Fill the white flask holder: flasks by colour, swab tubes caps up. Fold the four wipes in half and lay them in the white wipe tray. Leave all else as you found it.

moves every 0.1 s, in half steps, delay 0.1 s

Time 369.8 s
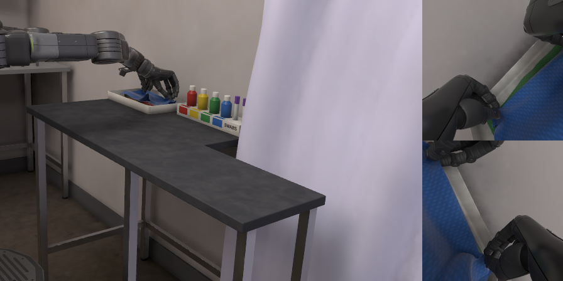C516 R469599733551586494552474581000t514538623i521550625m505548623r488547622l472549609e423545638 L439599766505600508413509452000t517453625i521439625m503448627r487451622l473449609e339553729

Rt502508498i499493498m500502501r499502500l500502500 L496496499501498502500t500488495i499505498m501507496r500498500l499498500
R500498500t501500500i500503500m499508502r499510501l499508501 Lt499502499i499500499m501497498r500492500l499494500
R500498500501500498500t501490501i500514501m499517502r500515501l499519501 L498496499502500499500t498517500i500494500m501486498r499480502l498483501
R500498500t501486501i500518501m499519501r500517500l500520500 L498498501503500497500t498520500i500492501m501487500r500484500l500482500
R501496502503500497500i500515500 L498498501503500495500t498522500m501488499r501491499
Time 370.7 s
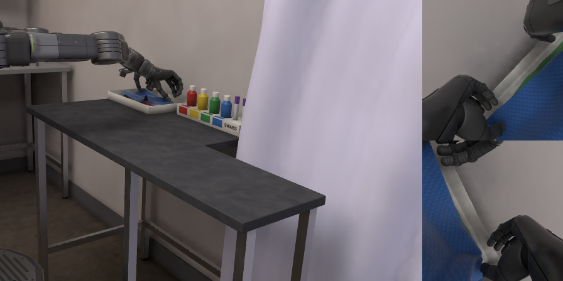C516 R470599734553584496552471581030t515524624i521569625m504569625r487568621l472571609e423545638 L440599767507599511413512452030t515476624i521431626m504431625r488432622l472429609e339554729

R499482498505500497500 L498480499503500495500
R499474496505500495500 L497474497505500495500
R495468495506500492500e505482495 L495468495506500492500
R492460494506500492500 L492464494506500492500e480486520
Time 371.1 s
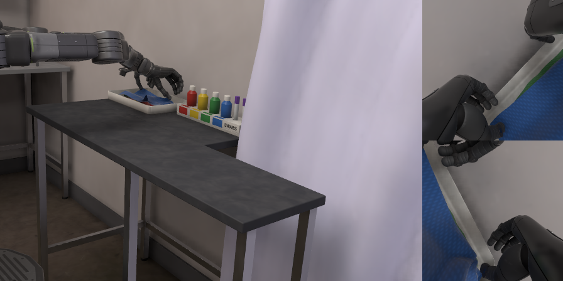C516 R470596734556583499551467580031t515524624i521570625m504569625r487570622l472572609e424544637 L440596767510599514414516452031t515476624i521431626m504430625r488431622l472428609e337553731

R490458492506500492500 L488458493506500492500
R486452487506500492500 L484452488506500492500
R481454482506500492500 L479454483507500494500
R476456479507500494500 L475458478507500494500
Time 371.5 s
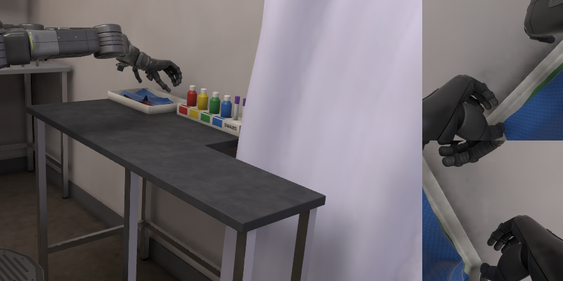C516 R469587732560580503548461578031t515524624i521570625m504569625r487570622l472572609e426539634 L439588766516597518415523453031t515476624i521431626m504430625r488431622l472428609e331550736

R471464477507500494500 L472460474506500492500
R472470474505500495500 L471472477505500495500
R475480478503500495500 L476480479503500497500
R486490487 L486490487
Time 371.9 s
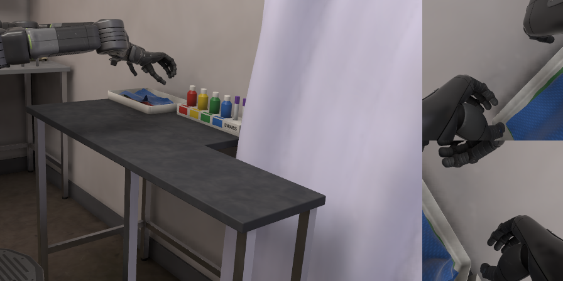C516 R464580728564577506546455576031t515524624i521570625m504569625r487570622l472572609e428535629 L434580762520595523416529454031t515476624i521431626m504430625r488431622l472428609e324548741

R495496495
L498498499
hold
hold
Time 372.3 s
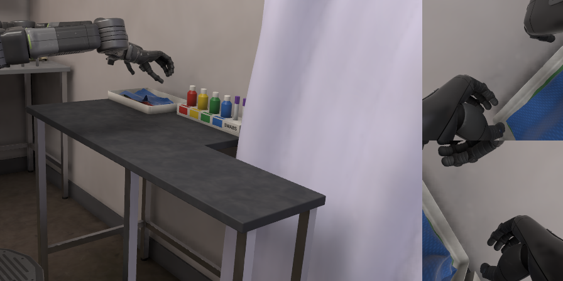C516 R462579727565576507546454576031t515524624i521570625m504569625r487570622l472572609e429535627 L432579760520595524416529454031t515476624i521431626m504430625r488431622l472428609e323548742

R495496495 L495496495
R489496490 L491496490
R483494484e502492493 L483494484499500498500
R478492479e503488489 L475494478
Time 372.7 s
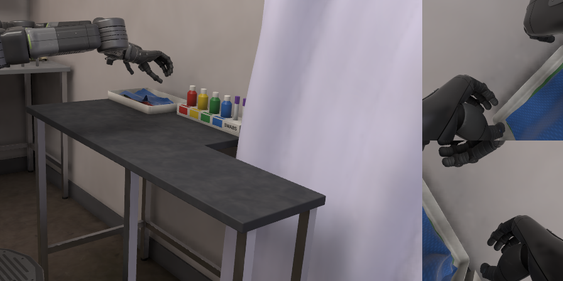C516 R461579726565576507546454576031t515524624i521570625m504569625r487570622l472572609e429534627 L431579759521595523416529454031t515476624i521431626m504430625r488431622l472428609e322548743

R470492473e506486482 L469492475
R465492470 L465492470500502500500
R465490468 L463492470e473494513
R465490468 L465492468
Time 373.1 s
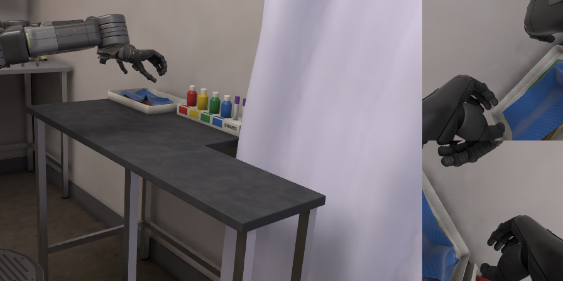C516 R455577720565576507546454576031t515524624i521570625m504569625r487570622l472572609e430532623 L425578754522595523416530455031t515476624i521431626m504430625r488431622l472428609e317548745

R465490468 L465490468500500500500
R465492470 L465492468
R468492473 L468492473
R473492476 L473494476
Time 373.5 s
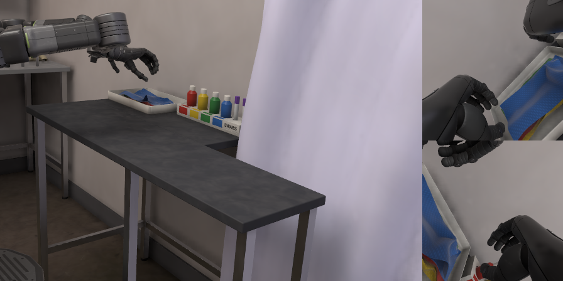C516 R448576714565576507546454576031t515524624i521570625m504569625r487570622l472572609e432530620 L418576748522595523416531455031t515476624i521431626m504430625r488431622l472428609e311548748

R479494483 L481494482
R486496487 L487496489
hold
L497498497
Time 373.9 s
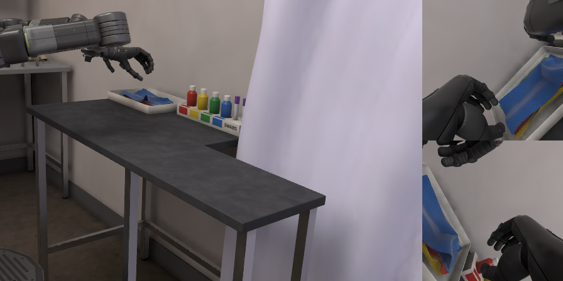C516 R444575711565576507546454576031t515524624i521570625m504569625r487570622l472572609e432530618 L414576745522595523416530455031t515476624i521431626m504430625r488431622l472428609e309548749

hold
R498498499
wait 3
L501498498
hold
hold
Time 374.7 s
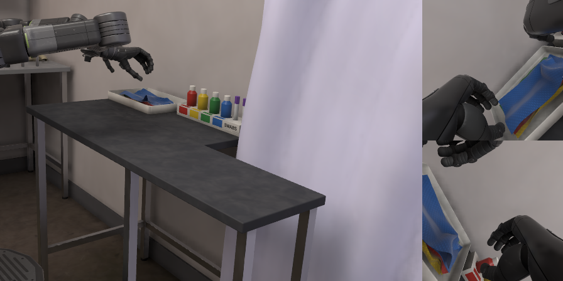C516 R444575711565576507546454576031t515524624i521570625m504569625r487570622l472572609e432529618 L414576744522595523416530455031t515476624i521431626m504430625r488431622l472428609e309548749

hold
R500498500501498502500t500497500i500503500m500503500r500503500l500503500 L499498502t500497500i500504500m500503500r500504500l501503500
R502498499502498506500t500492500i500508500m500508500r500508500l500507500e501496496 L502498506500502500500t500491500i500509500m500508500r500509500l501509500
R504500501503498510500t500493500i500507500r500508500 L504500509t500487500i500512500m500512500r500512500l500512500
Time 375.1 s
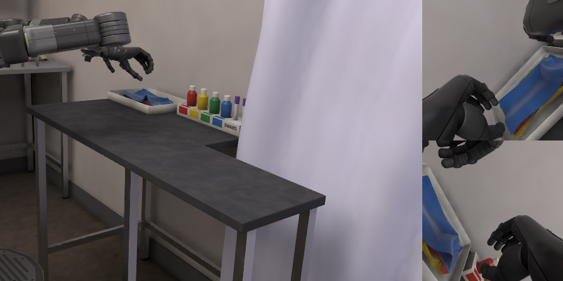C516 R444575711564576507546454576033t515523624i521571625m504571625r487571622l472574609e432530618 L415576745522595523416530455028t515475624i521433626m504432625r488432622l472430609e309548749

R507500502506498513500l500505500 L506500513498504501500t500490500i500506500m500510500r500506500l500505500
R510502506507498517500 L507502517498506501500t500496500i500505500m500505500r500504499l500505500
R512504505507498519500 L508504521498506501500t500498499i500504499e498496501
R512504505507498519500 L509504520498506501500t501494498i500506498m500501499r500502500
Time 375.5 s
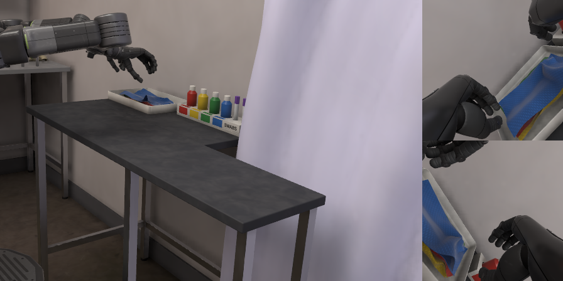C516 R446576712556582511549457575046t515517624i521577625m504577625r487578622l472580609e433530615 L416577748522595521414529457007t515464625i521442626m504442625r488441622l472439609e309548749

R512504505507498519500 L510502522500504500500t500499500i500501500m500501500
R510504508507496519500 L509504520500504500500
R512506507505498519500 L510506522500504500500
R513506509503498520500 L512508522498504501500i500499500
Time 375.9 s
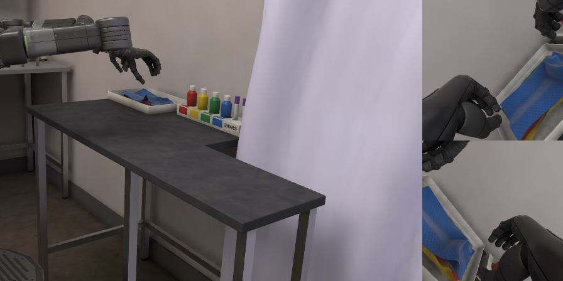C516 R448578714544589515554461574046t515517624i521577625m504577625r487578622l472580609e434532612 L419578753522595520413529460004t515463624i521444626m504443625r488443622l472441609e309548749

R511508511503498520500 L513510519500504500500
R512510513501500520500 L515512519
R512512513499500521500 L517514516
R510514516497500519500e495502520 L517516516501498498500
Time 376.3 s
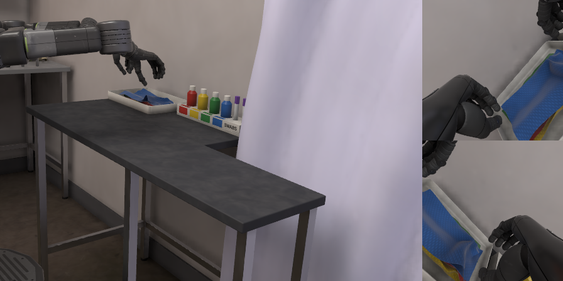C516 R450581717530594516559468574046t515517624i521577625m504577625r487578622l472580609e435534612 L422581757522596519412528462005t515463624i521443625m504443625r488443622l472441609e311549748

R511516518492502519500 L518518514501498496500
R511516520491504519500 L518520514501496496500
R509518520490502517500 L520520511502496493500
R509520518490502517500 L519522509502496493500
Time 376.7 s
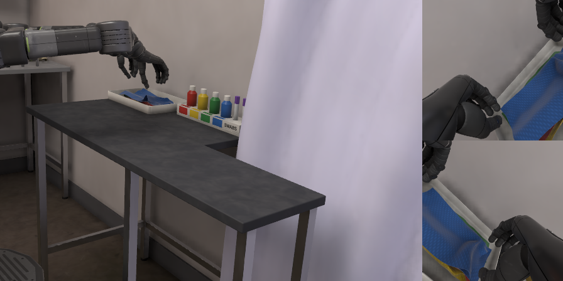C516 R452585721517598511564481575046t515517624i521577625m504577625r487578622l472580609e434535617 L426585760524595520413530460005t515463624i521443625m504443625r488443622l472441609e314552747

R509520518490502517500 L519522509503496495500
R509520520488504518500 L519522509503494495500
R511518520490504515500 L519520509503494495500
R511516518491504515500 L517520510501496496500
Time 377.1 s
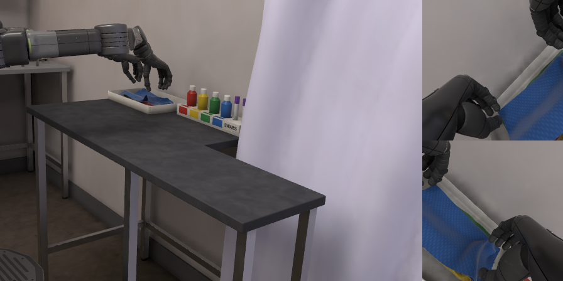C516 R454589725505600502567495574046t515517624i521577625m504577625r487578622l472580609e431537625 L430590763527594523416534458005t515463624i521443625m504443625r488443622l472441609e317555745

R508516514491502513500 L516516506501498496500
R504510509494502508500 L510510506503498497500
R501504504497500505500 L505504503501498498500
R498500501 L502500499
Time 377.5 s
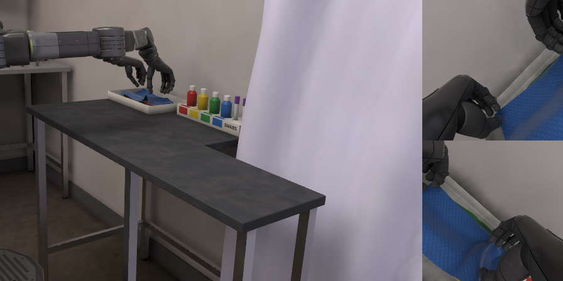C516 R456593728496600497568505573046t515517624i521577625m504577625r487578622l472580609e427540632 L434594765528593524417536457005t515463624i521443625m504443625r488443622l472441609e320558743

hold
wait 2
R499498498
R499500498 L498500499
R499502498 L500504500e505496497
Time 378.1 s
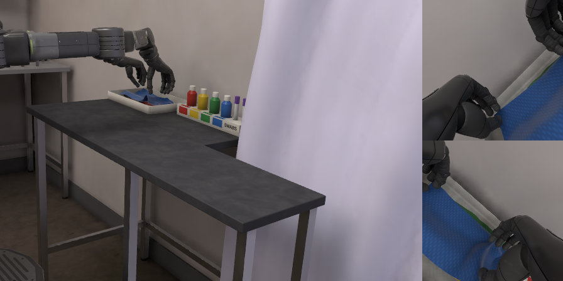C516 R456593728496600497567505574046t515517624i521577625m504577625r487578622l472580609e426540633 L434594765529593524418537456005t515463624i521443625m504443625r488443622l472441609e320558742

R499506498 L500506500
R501508496500502500500 L502506499
R501510496 L502510499
R501508498 L502510501502498499500
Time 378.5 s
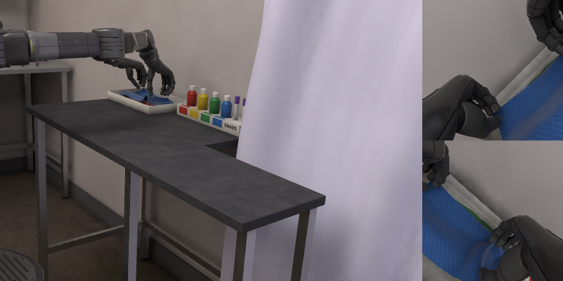C516 R456595727496600496568506573046t515517624i521577625m504577625r487578622l472580609e426541633 L434596765529593524418537456005t515463624i521443625m504443625r488443622l472441609e321558742

R503508497499500498500 L502508501
R503508497 L502506501
R503508495 L502506501
R503508495 L502506501
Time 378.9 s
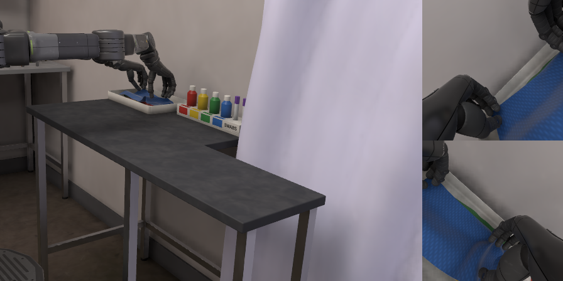C516 R457597727496600496568505573046t515517624i521577625m504577625r487578622l472580609e426542633 L435598766529593525418537456005t515463624i521443625m504443625r488443622l472441609e322559741

R505508495 L502506501
R505506497 L503504503
R505506497 L503506503
R503506497 L503506503
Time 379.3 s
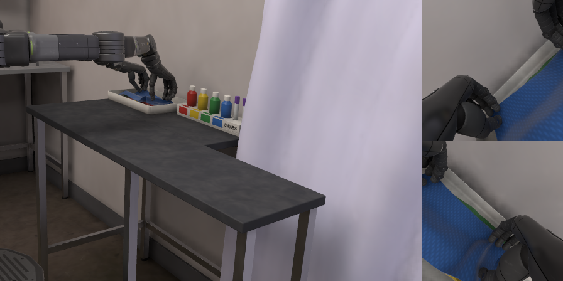C516 R458599727496600496568505573046t515517624i521577625m504577625r487578622l472580609e427543633 L436600767529592525418537456005t515463624i521443625m504443625r488443622l472441609e323560741

R503508495 L502506501
R505508495 L502504501
R505508495 L502506501
R505506497 L502504501
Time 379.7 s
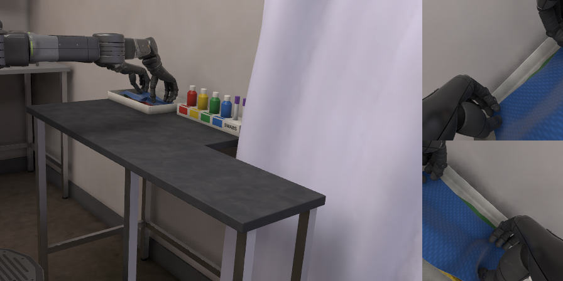C516 R460601726496600496568505573046t515517624i521577625m504577625r487578622l472580609e427545633 L437601767528593525418537456005t515463624i521443625m504443625r488443622l472441609e324561740

L502502501
R499500498
hold
hold
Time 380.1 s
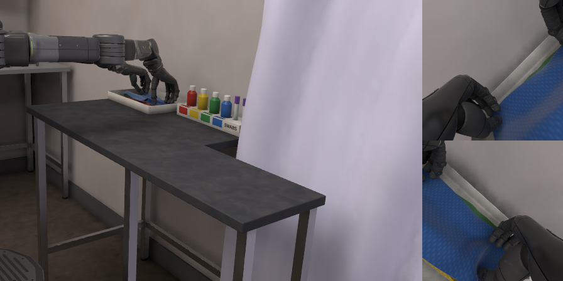C516 R460602726496600496568505573046t515517624i521577625m504577625r487578622l472580609e427545633 L438602768528593525418537456005t515463624i521443625m504443625r488443622l472441609e325561739

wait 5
R499498496500498500500
R499498496500496500500
R501498496502492499500 L499498498
R501498496502490499500
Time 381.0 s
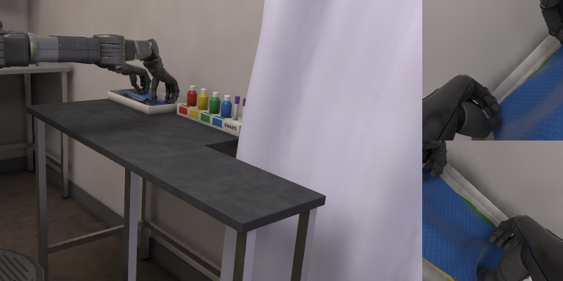C516 R460602726496600496567505574046t515517624i521577625m504577625r487578622l472580609e427546633 L438602768529592525418537456005t515463624i521443625m504443625r488443622l472441609e325561739

R502498493500488500500 L499500498
R501498496500488500500
R503498495500488500500
R501498496500490500500e501498502 L498498499
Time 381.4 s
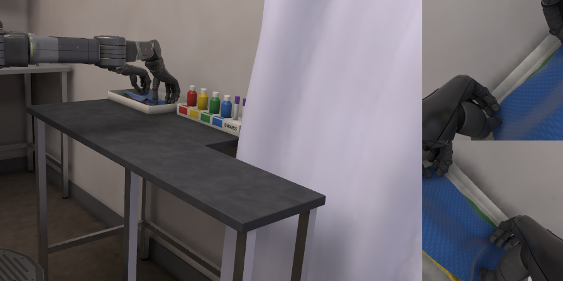C516 R461602725497600496561505579046t515517624i521577625m504577625r487578622l472580609e428546631 L438603768528593525418537456005t515463624i521443625m504443625r488443622l472441609e325561739

R501498496500492500500
hold
hold
hold
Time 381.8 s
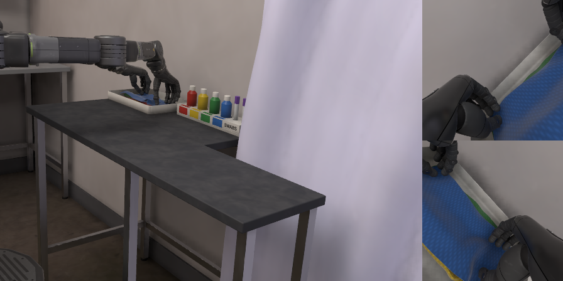C516 R462602725497600496556505582046t515517624i521577625m504577625r487578622l472580609e428546631 L438603768529592525418537456005t515463624i521443625m504443625r488443622l472441609e325562739

R499496496 L498496499
R499492496 L498492499
R498486499 L498486499
R498480499500498500500 L499480498
R498472499 L498474499
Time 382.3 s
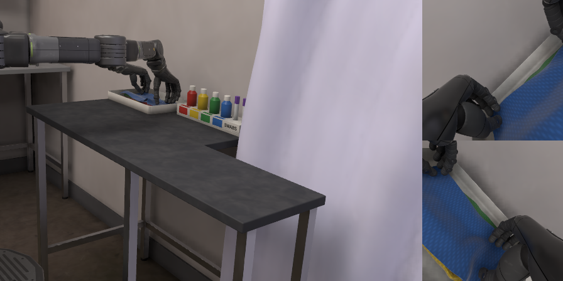C516 R462601725497600496556505582046t515517624i521577625m504577625r487578622l472580609e428546630 L438602768529592525418537456005t515463624i521443625m504443625r488443622l472441609e325561739

R497468497 L498470499
R494466493499500498500 L493468496
R491468490 L490468492
R488470487501500498500 L485470490501502502500e490480509
